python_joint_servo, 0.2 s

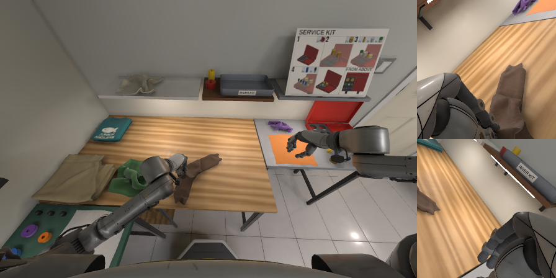R joints 71 102 -111 130 20 -13 65, 495 -378 243, 8 5 -100, 86 50 9, 20, tips 16 32 134, 25 68 135, 6 69 136, -11 70 131. L joints 8 32 -44 130 7 -76 36, 479 125 107, 4 -3 -100, -92 39 -5, 0, tips 17 -41 135, 25 -52 135, 8 -53 136, -11 -51 132. Torso joints 819. Base. Head 0 48. Camera 132 -2 736, 67 0 -75, 0 -100 0
right.servo_j([1.243, 1.775, -1.943, 2.270, 0.343, -0.221, 1.132])
right.gripper.move(0.020)
right.move_thumb(0.016, 0.032, 0.134)
right.move_index(0.025, 0.068, 0.135)
right.move_middle(0.006, 0.069, 0.136)
right.move_ring(-0.011, 0.070, 0.131)
left.servo_j([0.147, 0.555, -0.768, 2.263, 0.128, -1.329, 0.622])
left.gripper.move(0.000)
left.move_thumb(0.017, -0.041, 0.135)
left.move_index(0.025, -0.052, 0.135)
left.move_middle(0.008, -0.053, 0.136)
left.move_ring(-0.011, -0.051, 0.132)
torso.move(0.819)
base.move(0.000, 0.000, 0.000)
head.move(-0.002, 0.839)

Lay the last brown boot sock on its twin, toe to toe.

right.move_thumb(0.015, 0.032, 0.135)
right.move_middle(0.006, 0.070, 0.135)
left.servo_j([0.077, 0.515, -0.788, 2.257, 0.004, -1.367, 0.683])
left.move_thumb(0.023, -0.085, 0.110)
left.move_index(0.018, -0.027, 0.122)
left.move_middle(0.005, -0.038, 0.128)
left.move_ring(-0.011, -0.052, 0.132)
